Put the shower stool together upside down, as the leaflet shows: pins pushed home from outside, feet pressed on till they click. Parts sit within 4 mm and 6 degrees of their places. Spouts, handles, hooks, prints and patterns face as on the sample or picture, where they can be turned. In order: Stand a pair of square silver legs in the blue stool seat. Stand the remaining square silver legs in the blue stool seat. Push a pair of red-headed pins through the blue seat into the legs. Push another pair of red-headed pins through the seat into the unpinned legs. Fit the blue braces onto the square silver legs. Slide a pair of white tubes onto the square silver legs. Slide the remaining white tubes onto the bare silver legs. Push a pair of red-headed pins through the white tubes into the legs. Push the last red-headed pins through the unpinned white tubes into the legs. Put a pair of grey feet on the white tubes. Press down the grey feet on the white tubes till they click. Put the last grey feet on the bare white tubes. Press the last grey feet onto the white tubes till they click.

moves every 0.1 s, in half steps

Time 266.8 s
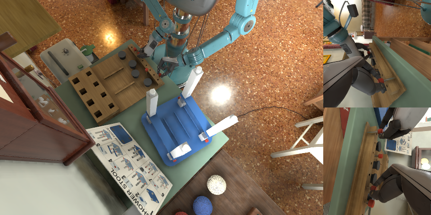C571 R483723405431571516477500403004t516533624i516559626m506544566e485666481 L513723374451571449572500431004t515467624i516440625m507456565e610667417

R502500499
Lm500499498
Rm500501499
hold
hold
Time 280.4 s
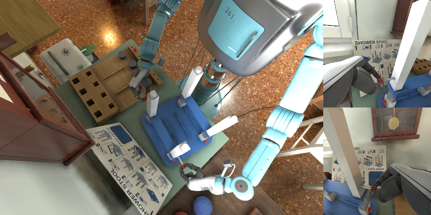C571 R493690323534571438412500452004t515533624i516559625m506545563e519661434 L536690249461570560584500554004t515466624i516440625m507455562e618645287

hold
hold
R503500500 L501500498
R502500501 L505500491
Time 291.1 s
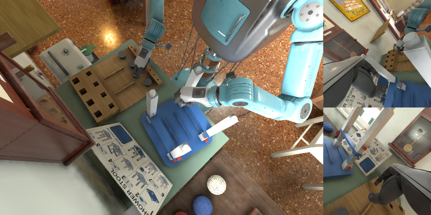C571 R485698363486596475450471419016t515525624i515568625m506544574e509657468 L527654310484599501597516481016t515475624i516431626m506456574e622641301

B482443467
B483447469
B486455473
L502502497 B489465480
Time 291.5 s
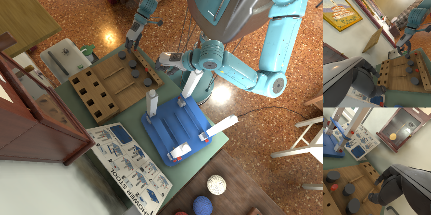C571 R475698398484596476442471424016t515525624i515568625m506544574e508657500 L511654342484599502595516472016t515475624i516431626m506456574e605641323

B493477487
B497490494
hold
hold
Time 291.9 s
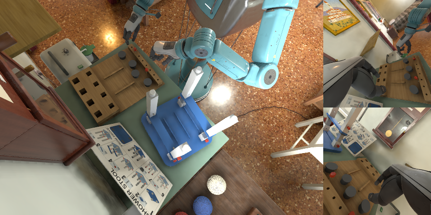C571 R472698407483596476440471425016t515525624i515568625m506544574e509657508 L507654350484599502594516470016t515475624i516431626m506456574e601641329

hold
hold
hold
hold
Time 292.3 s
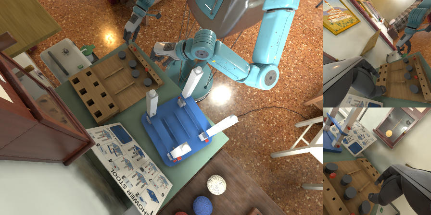C571 R473698406483596477440471425016t515525624i515568625m506544574e509657508 L508654349484599502594516470016t515475624i516431626m506456574e601641329

hold
R502504501503498504500 L500508512495502502500
R503508502507494508500 L499518522489506503500
R507514504511490513500 L499532536482510504500
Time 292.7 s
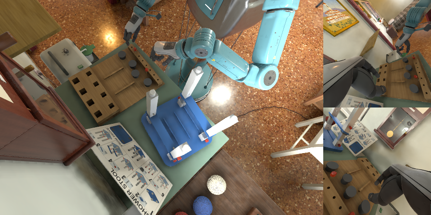C571 R473699407481596478443471423016t515525624i515568625m506544574e509657508 L508656351483599499593516468016t515475624i516431626m506456574e601642330

R507516504514488519500 L496544544476512507500
R508520507517484523500 L495558550472514510500
R510524508519482524500 L495566550472516510500
R507524508519484524500 L493572549472518510500
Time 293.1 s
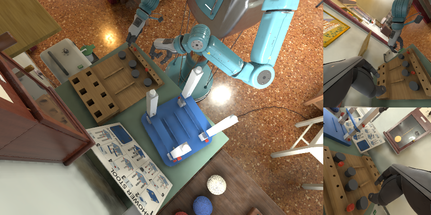C571 R474703408468594487456473414016t515525624i515568625m506544574e509657508 L506667360477596482589514456016t515475624i516431626m506456574e602648334

R508524507521484523500 L490578547471518511500
R510524508521482523500 L486582542473520512500
R509522509520482525500 L485584540474520511500
R508522511520484525500 L483588539474522511500
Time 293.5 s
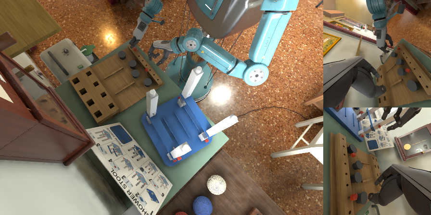C571 R475708410453588495471480406016t515525624i515568625m506544574e509657507 L503684369466588468581510442016t515475624i516431626m506456574e603655342

R509524509521484523500 L481590538475522512500
R510524508521484523500 L481592535477522512500
R508522507521484523500 L479590534477524512500
R508522507520484522500 L480584532480522512500
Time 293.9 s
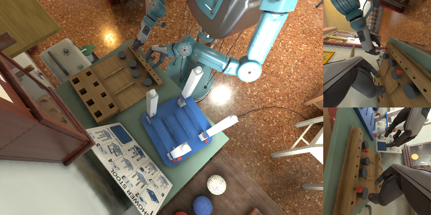C571 R476712412439579502485491402016t515525624i515568625m506544574e510658506 L499703376453578460569504428016t515475624i516431626m506456574e603660349

R507520504517486519500e498498492 L480572528484520509500
R507514504513490514500e497498494 L486554522487516507500
R504508502509494509500 L491536513491510504500
R504506502 L494520506496506503500
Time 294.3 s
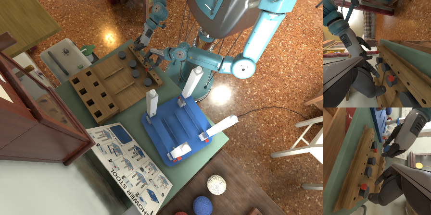C571 R477715413430571504493500400016t515525624i515568625m506544574e510658504 L495714381444571458560500420016t515475624i516431626m506456574e600663354

L499506502499502502500
R500502500500500500500
R500500500
hold
hold
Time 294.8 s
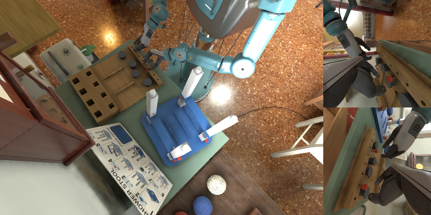C571 R478715413429571504494500400016t515525624i515568625m506544574e510658504 L495715381443571458559500420016t515475624i516431626m506456574e600663354

R499510502 L498510499
R499520502 L498520499
R500526500 L499526502
R501526498 L502526501
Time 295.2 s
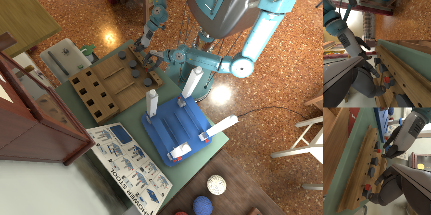C571 R477719413429571505494500400016t515525624i515568625m506544574e511659504 L495718381443571458559500420016t515475624i516431626m506456574e599664356

R501524498 L500524500
R500520500 L500520500
R499512502 L500512500
R500504500
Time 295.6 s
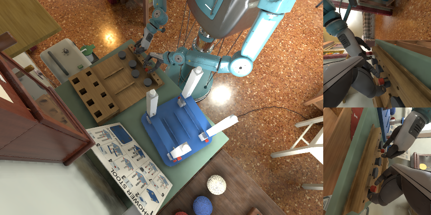C571 R477723413429571504494500400016t515525624i515568625m506544574e513660502 L495723381443571458559500420016t515475624i516431626m506456574e599664357

hold
Rt500502500i500498500 Lt500497500i499504500
Rt500504500i500496500 L500500500t500495500i500507500
Ri500496500 Lt500495500
